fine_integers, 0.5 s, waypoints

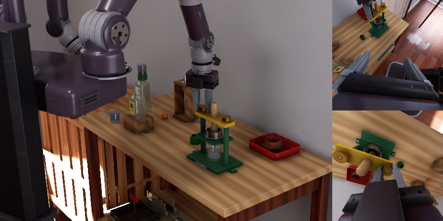R 463 -238 177, 3 0 -100, -18 98 0, 29. L 281 8 285, 17 -66 -73, -98 -18 -7, 94. Base. Camera -990 -1099 813, 77 53 -36, 56 -83 -3
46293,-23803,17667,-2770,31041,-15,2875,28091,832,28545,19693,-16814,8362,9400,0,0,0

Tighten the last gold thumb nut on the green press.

46324,-23815,17692,-1199,31139,-19,2,28097,805,28546,19701,-16826,8358,9400,16,-9,1
